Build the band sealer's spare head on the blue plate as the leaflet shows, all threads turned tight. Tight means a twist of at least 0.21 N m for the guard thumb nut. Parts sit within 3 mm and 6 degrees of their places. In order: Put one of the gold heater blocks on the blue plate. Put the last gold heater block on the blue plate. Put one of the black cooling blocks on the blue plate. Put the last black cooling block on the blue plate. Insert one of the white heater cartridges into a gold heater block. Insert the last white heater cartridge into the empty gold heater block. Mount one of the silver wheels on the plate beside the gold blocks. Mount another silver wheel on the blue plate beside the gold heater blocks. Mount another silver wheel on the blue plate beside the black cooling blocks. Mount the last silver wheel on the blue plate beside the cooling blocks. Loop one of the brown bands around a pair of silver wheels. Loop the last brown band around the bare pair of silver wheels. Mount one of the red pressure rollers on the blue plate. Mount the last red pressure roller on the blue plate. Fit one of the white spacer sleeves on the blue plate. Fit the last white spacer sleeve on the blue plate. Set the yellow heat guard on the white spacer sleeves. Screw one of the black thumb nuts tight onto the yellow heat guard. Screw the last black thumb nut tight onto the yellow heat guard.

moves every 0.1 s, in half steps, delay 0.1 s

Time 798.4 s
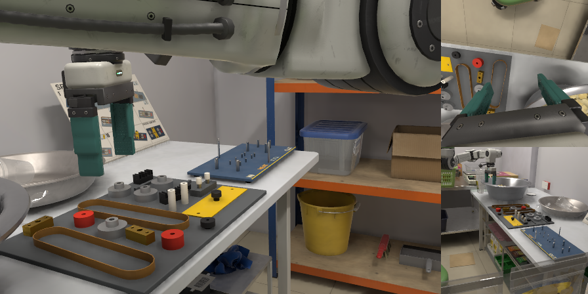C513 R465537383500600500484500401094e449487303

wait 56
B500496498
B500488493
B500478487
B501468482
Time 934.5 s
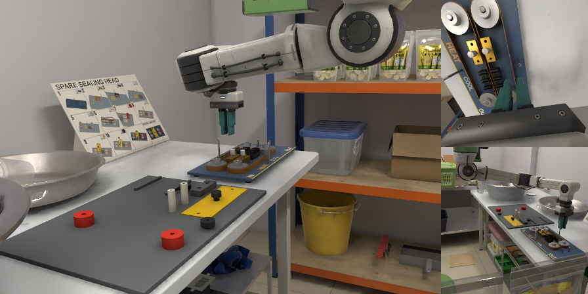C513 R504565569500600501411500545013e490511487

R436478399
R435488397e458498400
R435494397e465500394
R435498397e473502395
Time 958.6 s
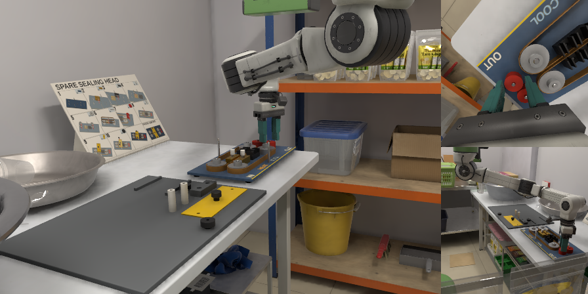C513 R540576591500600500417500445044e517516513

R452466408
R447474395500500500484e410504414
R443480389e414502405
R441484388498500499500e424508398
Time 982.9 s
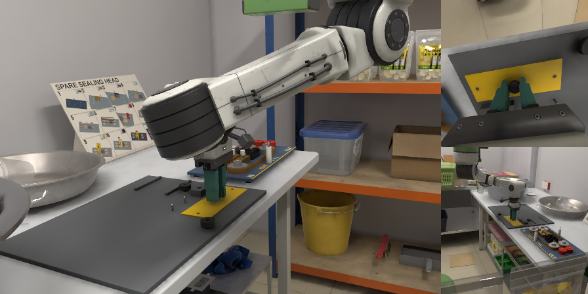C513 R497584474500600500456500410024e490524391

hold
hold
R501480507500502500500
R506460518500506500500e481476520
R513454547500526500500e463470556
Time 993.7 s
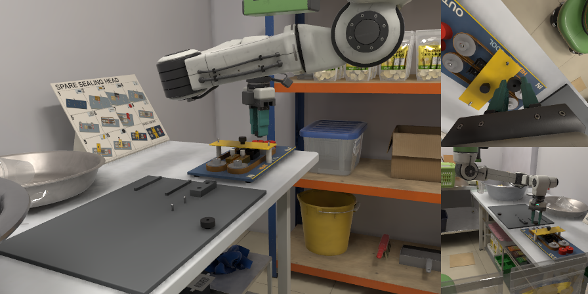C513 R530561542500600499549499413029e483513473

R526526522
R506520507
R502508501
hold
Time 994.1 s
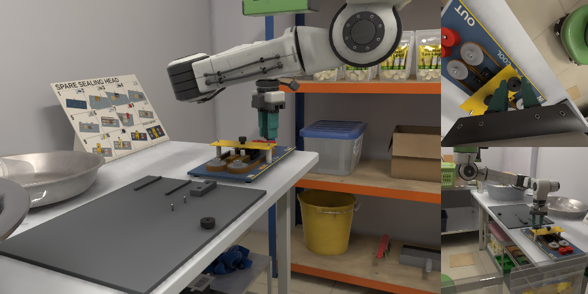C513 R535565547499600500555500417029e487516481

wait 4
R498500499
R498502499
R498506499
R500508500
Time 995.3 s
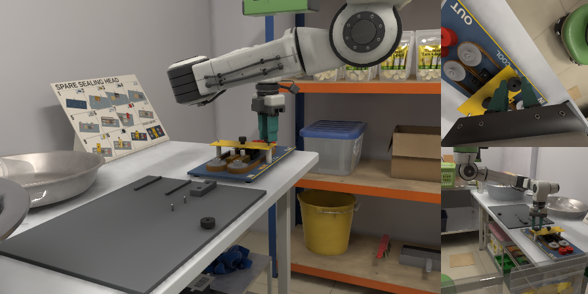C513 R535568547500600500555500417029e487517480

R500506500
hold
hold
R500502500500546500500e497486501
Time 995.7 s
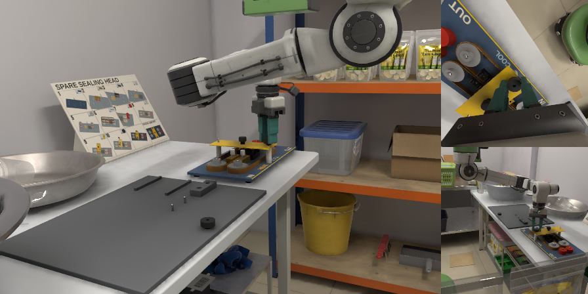C513 R535569547500600500555500417029e488518480

R500502500500594500500
R500502500500614500500
R500502500500616500500e497486501
R500502500500614500500
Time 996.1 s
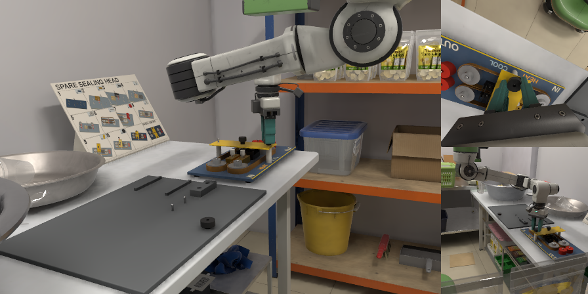C513 R535569547500600500503500400029e487515480

R500502500500614500500e498480504
R500502500500616500500
R500502500500616500500
R500502500499614502500e497484501
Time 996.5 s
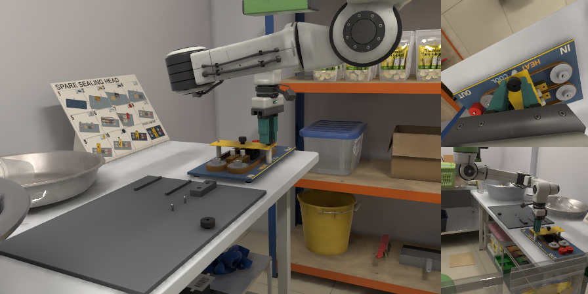C513 R535569547500600500426500433029e486511480

R500502500500614500500
R500502500500614500500
R500502500499614502500e500486504
R500502500500616500500
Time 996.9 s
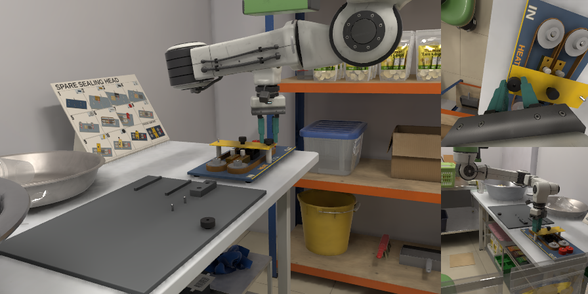C513 R535569547500600500401500512029e486509481

R500502500500616500500e499486502
R500502500502614501500
R500502500502614501500
R500502500500614500500e499488502
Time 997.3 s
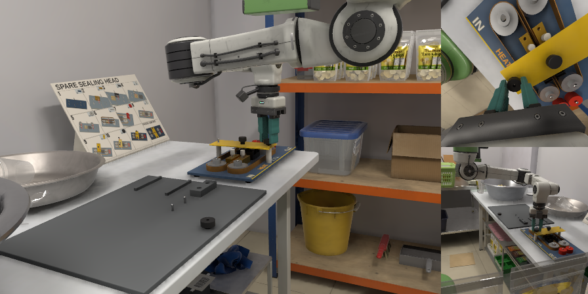C513 R535569547500600500444500583029e486506481

R500502500500616500500
R498502499502616501500
R498502499502614501500e500494500
R498502499502614501500
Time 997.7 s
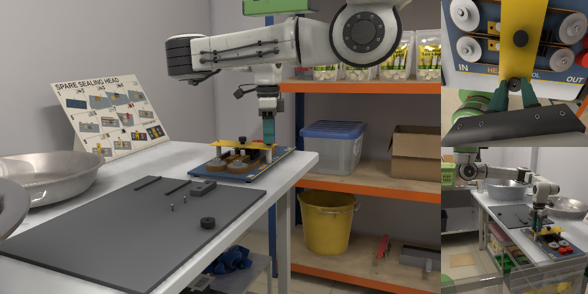C513 R535569547500600500527500596029e486505481

R500502500502614501500e501490503
R500502500500616500500
R500502500500616500510e501492503
R498502499500614500507
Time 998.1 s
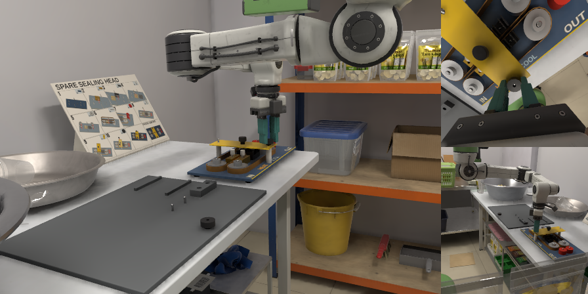C513 R535569547500600500590500543029e486503481

R498502499500598500500
R499502502500518500500e500500500
R501498503500432500500
R501498503500390500500e500502500
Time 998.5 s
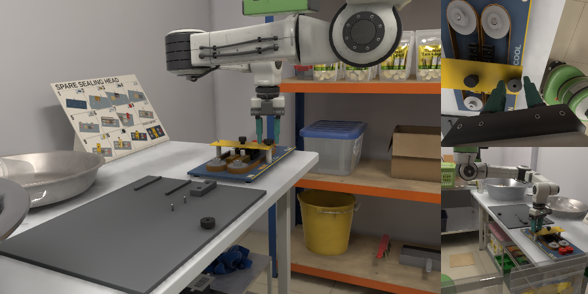C513 R535569547500600500599500489035e486502481

R500500500502380501500
R500500500502380501500e499508497
R500500500500382500500
R500498500500382500500e500502500
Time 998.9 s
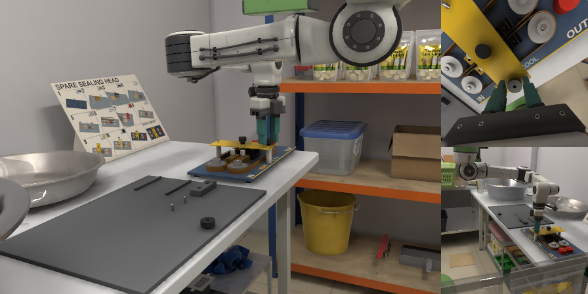C513 R535569547500600500574500568036e486503481

R501498498500380500500
R501498498500380500500
R500500500500382500500e499508497
R500500500500382500500
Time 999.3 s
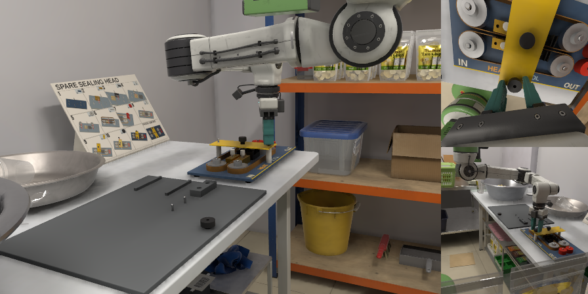C513 R535569547500600500494500600036e486505481

R500500500500380500500e502508501
R500500500500380500500
R502498501500382500500e502512501
R500500500500382500500e502510501
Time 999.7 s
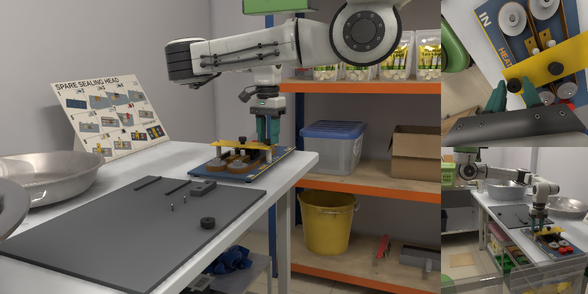C513 R535569547500600500418500558036e486507481

R500500500500380500500
R500500500500380500500e501512498
R500500500500382500500
R500498500500382500500e501512498
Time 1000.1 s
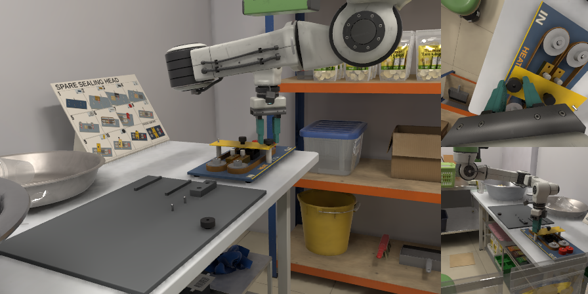C513 R535569547500600500404500473036e486510481

R501500498500380500500
R500500500500380500500e503516499
R500500500500382500500
R502498501500382500500e503514499
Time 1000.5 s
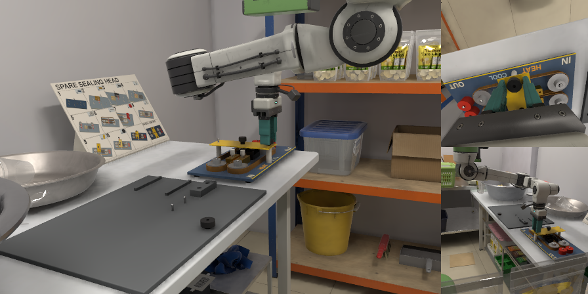C513 R535569547500600500461500408036e487513480

R502500501500382500485
R500500500500380500500e504518500
R501500498500388500500
R500498500502430501500
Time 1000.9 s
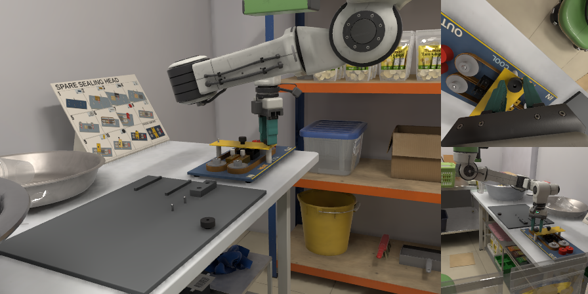C513 R535569547500600500547500412036e488517480

R500500500
R500500500500496500500
hold
hold
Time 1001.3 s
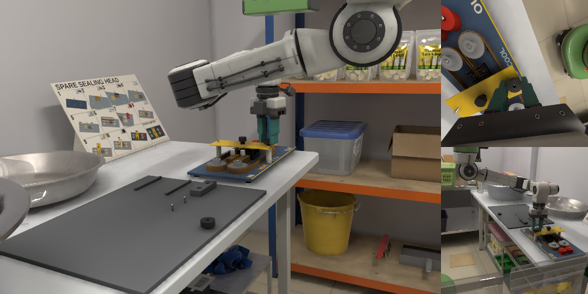C513 R535569547500600500572500430029e488519480

hold
R500498500500550500500e496484500
R500498500500600500500
R500498500500620500500e494478500
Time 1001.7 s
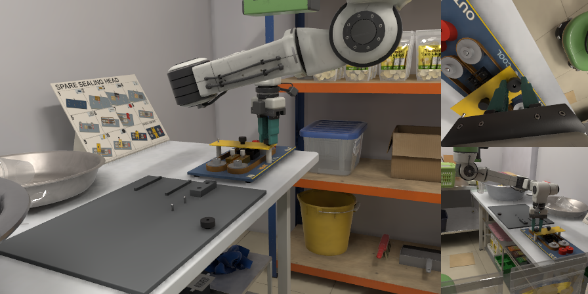C513 R535569547500600500553500415029e488518480

R500498500500620500500
R500498500500618500500e497478503
R500500500500620500500
R500498500500620500500e498480504
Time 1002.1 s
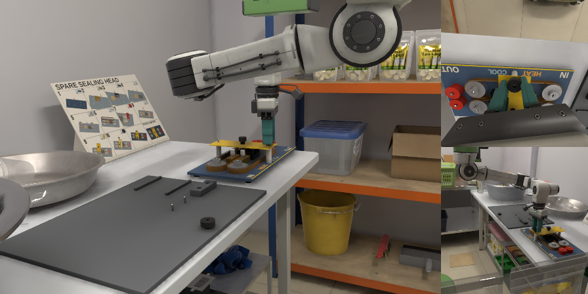C513 R535569547500600500467500406029e487514480

R500498500500618500500
R500498500500618500500e500484504
R500498500500620500500
R500498500500620500500e497482501
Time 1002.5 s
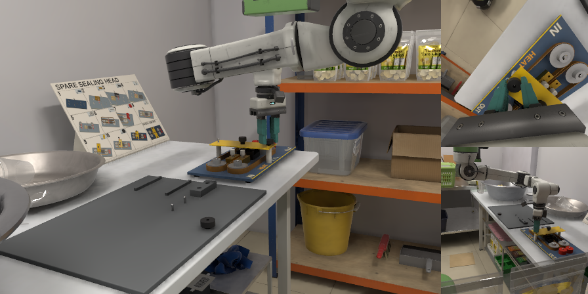C513 R535569547500600500406500467029e486510480

R500498500500620500500
R500498500500620500500
R498498499502618501500e498486499
R498498499502618501500
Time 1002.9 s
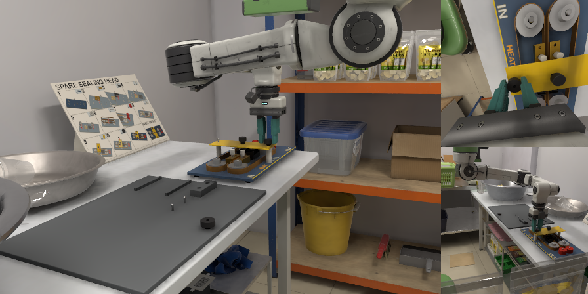C513 R535569547500600500415500553029e486508481

R498498499500620500500e499484502
R500498500500620500500
R500498500502618501500
R498500499502618501500e501488503
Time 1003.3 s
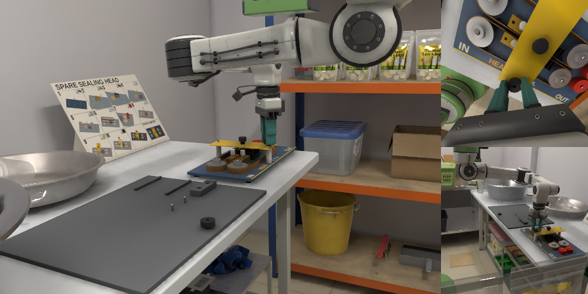C513 R535569547500600500488500599029e486505481

R498500499500620500500
R498498499502620501500
R500498500502618501500e501490503
R499498502500618500500
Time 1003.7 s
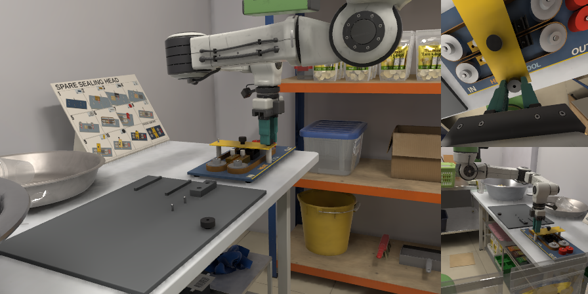C513 R535569547500600500569500572029e486504481

R499498502500620500510e498488499
R497498501500620500507
R498498499502602501500
R500500500502520501500e500498500
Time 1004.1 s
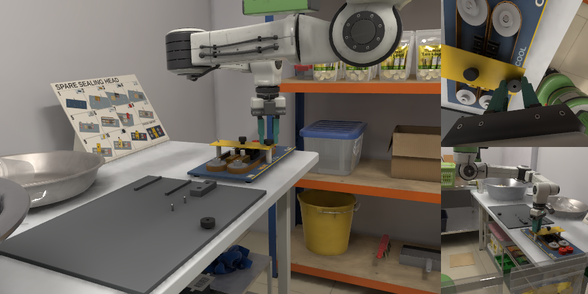C513 R535569547500600500600500493035e486502482

R502500501500432500500
R500500500500390500500e500504500
R500500500500382500500
R500500500500380500500e499508497
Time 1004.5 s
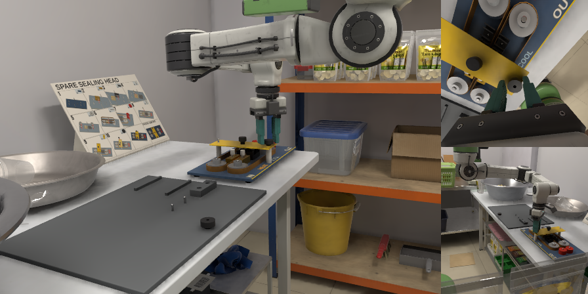C513 R535569547500600500592500539036e486502481

R500500500500380500500
R501498498500382500500e499506497
R501498498500382500500
R500498500500380500500e500502500
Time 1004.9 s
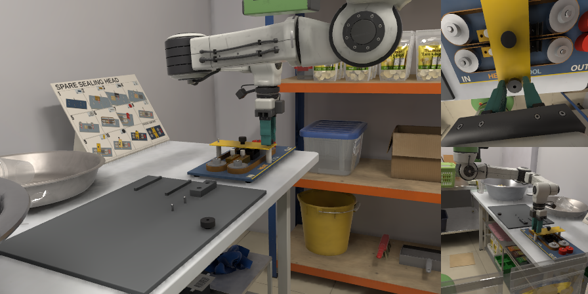C513 R535569547500600500527500596036e486504481

R500500500500380500500
R500500500500382500500
R500500500500382500500e502508501
R502500501500380500500
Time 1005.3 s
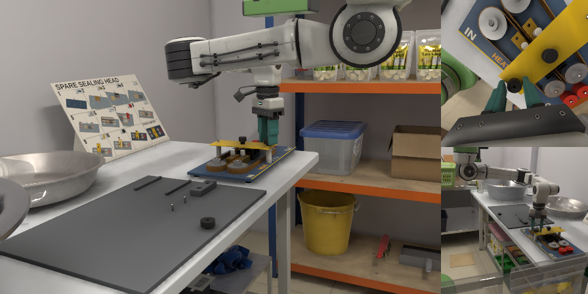C513 R535569547500600500442500582036e486506481

R502498501500380500500
R500500500500382500500e502508501
R500500500500382500500
R500500500500382500500
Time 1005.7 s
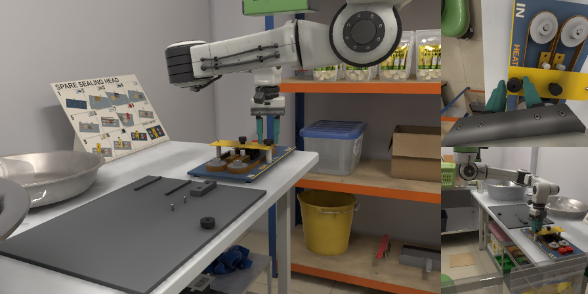C513 R535569547500600500400500506036e486508481

R501500498500380500500e501514498
R500498500500380500500
R500498500500382500500e501510498
R500500500500382500500
